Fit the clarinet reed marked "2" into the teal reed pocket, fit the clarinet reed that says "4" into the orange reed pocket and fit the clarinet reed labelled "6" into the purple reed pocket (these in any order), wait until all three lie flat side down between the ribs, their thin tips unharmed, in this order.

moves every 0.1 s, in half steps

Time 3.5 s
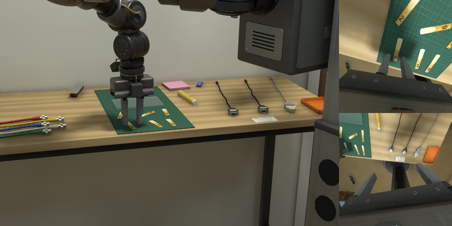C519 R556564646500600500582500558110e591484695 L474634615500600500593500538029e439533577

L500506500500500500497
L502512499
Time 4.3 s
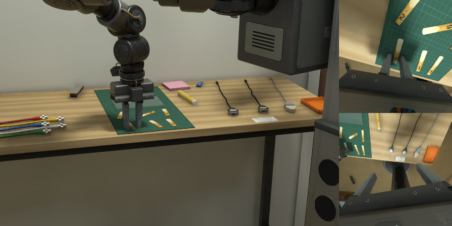C519 R556564646500600500582500558110e591484695 L474637615500600500593500538023e439536577

hold
L502500499500500500497
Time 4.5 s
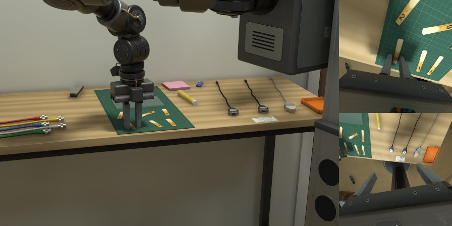C519 R556564646500600500582500558110e591484695 L474637615500600500593500538020e439536577

hold
L500500500500500500497
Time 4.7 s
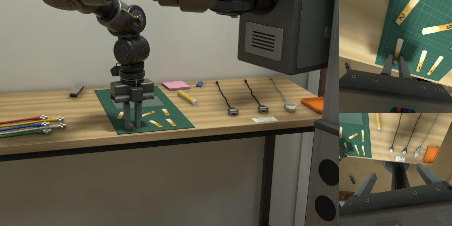C519 R556564646500600500582500558110e591484695 L474637615500600500593500538017e439536577

L500500500
L500500500500500500497
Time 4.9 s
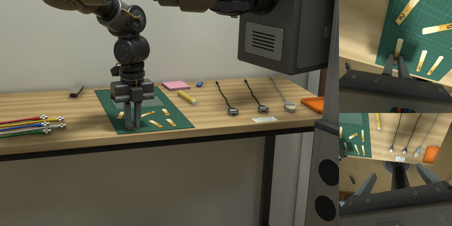C519 R556564646500600500582500558110e591484695 L474637615500600500593500538014e439536577

hold
L500500500500500500497
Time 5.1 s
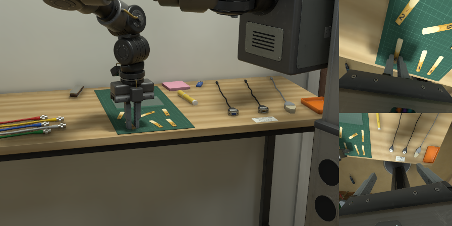C519 R556564646500600500582500558110e591484695 L474637615500600500593500538011e439536577

hold
hold
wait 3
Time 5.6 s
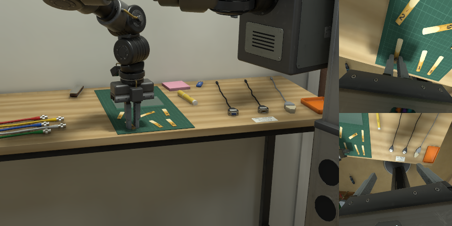C519 R556564646500600500582500558110e591484695 L474637615500600500593500538011e439536577

L500486500
L500472504
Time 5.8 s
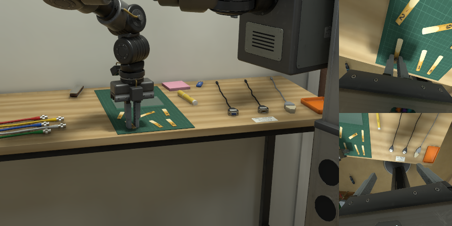C519 R556564646500600500582500558110e591484695 L474637615500600500593500538011e439535577

L497454528503504501500
L491450554503506501500
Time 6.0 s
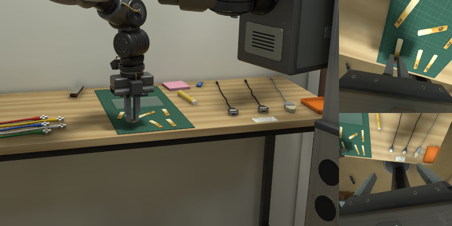C519 R556564646500600500582500558110e591484695 L474631618500600501593500536011e439533577

L487462589503508501500e520466559
L484480612503510501500
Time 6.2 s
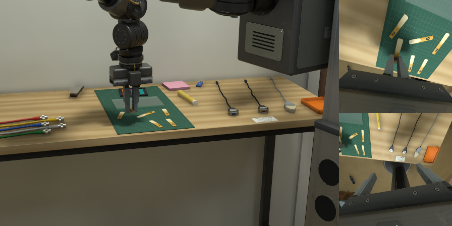C519 R556564645500600500582500558110e591484695 L473628624500600501594500535011e441529581

L483496624503512501500
L482498626503514501500
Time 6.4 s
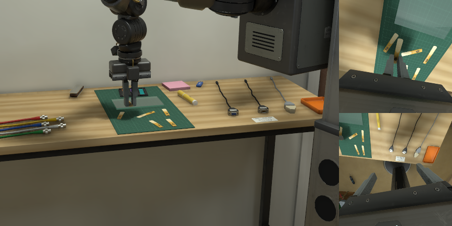C519 R556564646500600500582500558110e591484695 L471628636500600502595500531011e444528589

L482500626503514501500
L482500626505514502500e547502586
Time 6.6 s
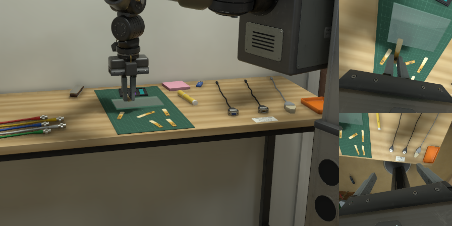C519 R556564646500600500582500558110e591484695 L470628648500600502596500527011e447529598

L481500625505514502500e550504583
L479500625505512502500e558502586
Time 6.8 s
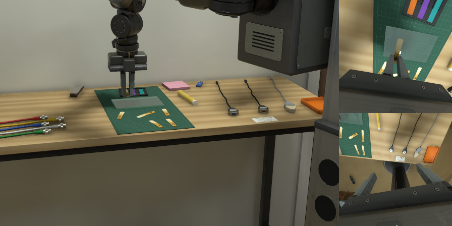C519 R556564646500600500582500558110e591484695 L468628663500600504598500521011e452529606

L482500626505510502500
L481502625505508502500
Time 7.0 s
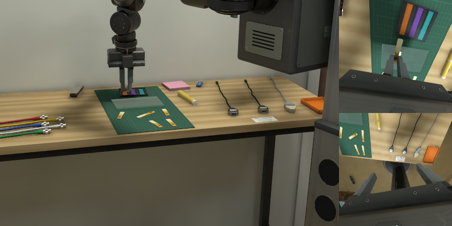C519 R556564646500600500582500558110e591484695 L466628675500600506598499518011e459530614

L484512610503506503500
L486522592
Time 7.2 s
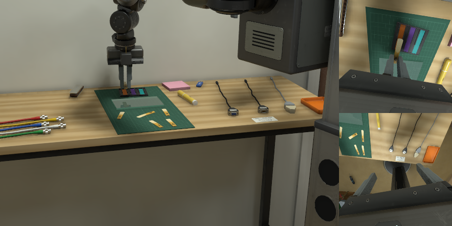C519 R556564646500600500582500558110e591484695 L465629685499600506599500516011e466533623

L491530559501502502500
L495532528
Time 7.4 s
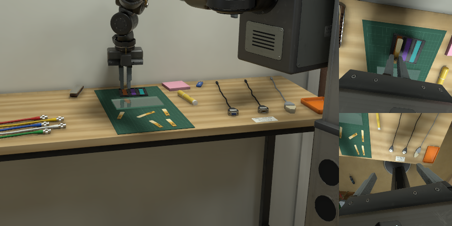C519 R556564646500600500582500558110e591484695 L464632690499600506599500516011e474537629

L496522506
hold
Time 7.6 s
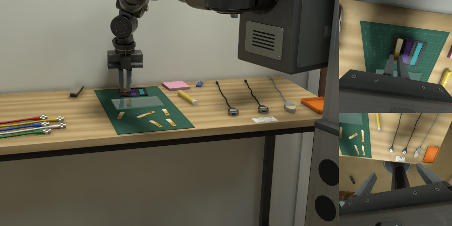C519 R556564646500600500582500558110e591484695 L464633691499600506599500516011e476539630

L497502499
hold
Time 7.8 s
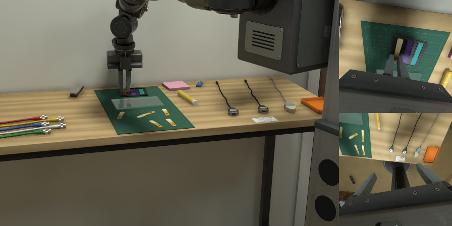C519 R556564646500600500582500558110e591484695 L464634691499600506599500516011e476539630

hold
L502504499
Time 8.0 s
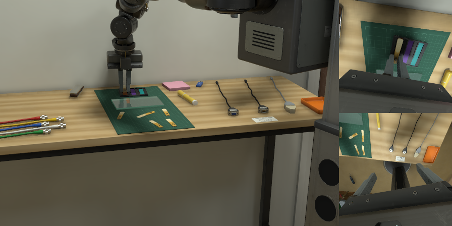C519 R556564646500600500582500558110e591484695 L464634691499600506599500516011e476539630

L502508499
L502510499
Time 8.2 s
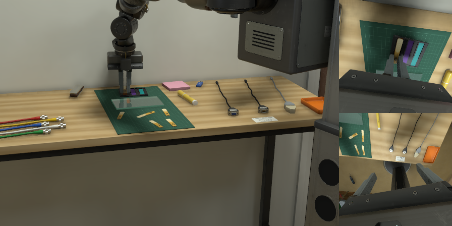C519 R556564646500600500582500558110e591484695 L464635691499600506599500516011e476540630

hold
L500506500
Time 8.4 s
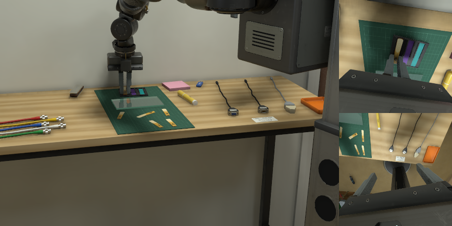C519 R556564646500600500582500558110e591484695 L464635691499600506599500516011e476541630

L500504500
L502504499497500499500
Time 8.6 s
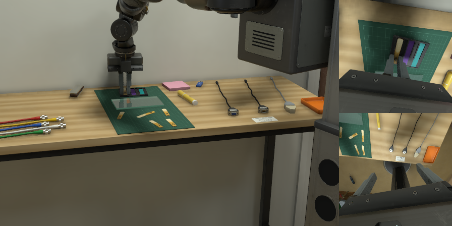C519 R556564646500600500582500558110e591484695 L464636691499600506599500516011e476541630

L502500499496500500500
L501502497491500500500
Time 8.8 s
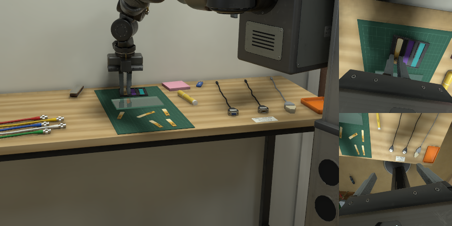C519 R556564646500600500582500558110e591484695 L464636690499600505599500516011e478541631

L499502498490500498500
L500500500493500499500
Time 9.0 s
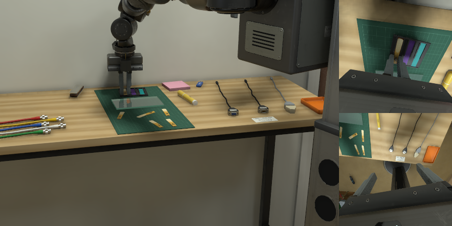C519 R556564646500600500582500558110e591484695 L464636690500600501599500516011e482543633

hold
L500500500
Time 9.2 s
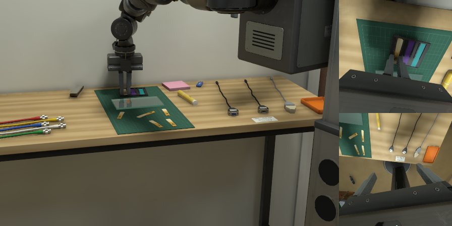C519 R556564646500600500582500558110e591484695 L464636690500600500599500516011e483544634

hold
hold
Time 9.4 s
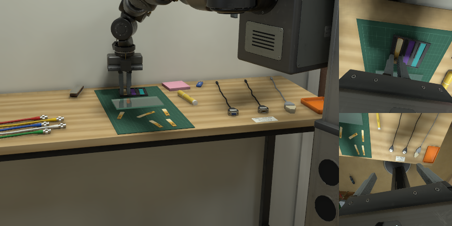C519 R556564646500600500582500558110e591484695 L464636690500600501599500516011e483544634

L500500500500500500505
hold
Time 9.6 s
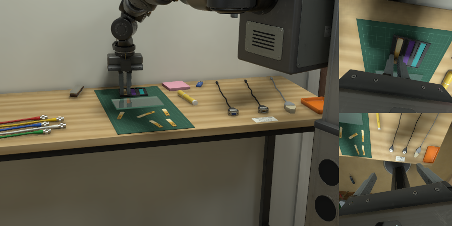C519 R556564646500600500582500558110e591484695 L464636690500600501599500516016e483544634

hold
hold
L502494499
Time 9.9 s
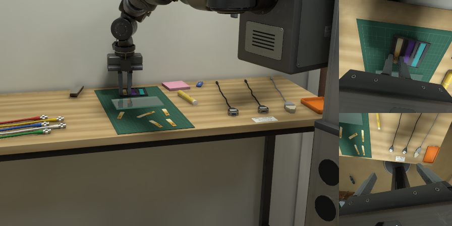C519 R556564646500600500582500558110e591484695 L464636690500600501599500516016e483544634

L502482499
L500468489
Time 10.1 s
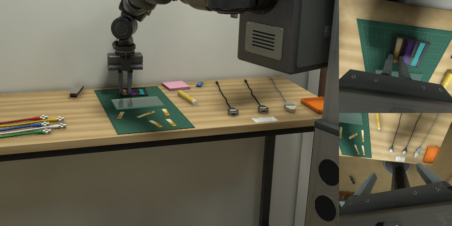C519 R556564646500600500582500558110e591484695 L464636690500600501599500516016e483543634

L499456468500504500500
L497458440500508500500
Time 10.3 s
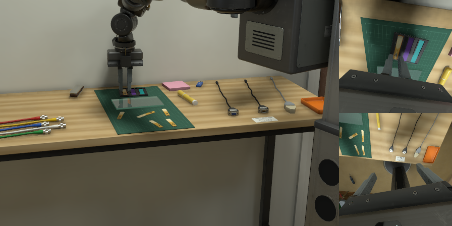C519 R556564646500600500582500558110e591484695 L464631688500600500599500515016e478538631

L500470412500512500500e398444419
L500486393499514498513e405456409
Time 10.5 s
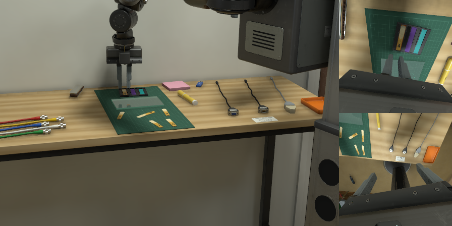C519 R556564646500600500582500558110e591484695 L464628683499600501599501513016e468533624

L501494385499516498500
L501498385499516498500
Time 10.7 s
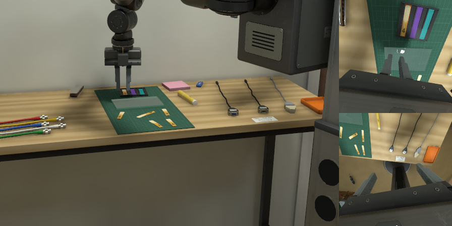C519 R556564646500600500582500558110e591484695 L464627670500600501600500506026e459529615

L501500385497516499500
L501500384497516499500
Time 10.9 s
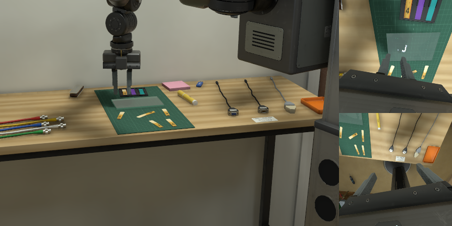C519 R556564646500600500582500558110e591484695 L464627659499600501600501501029e453528606

L501502385497516499500e450486413
L500510393499514498500e460496421
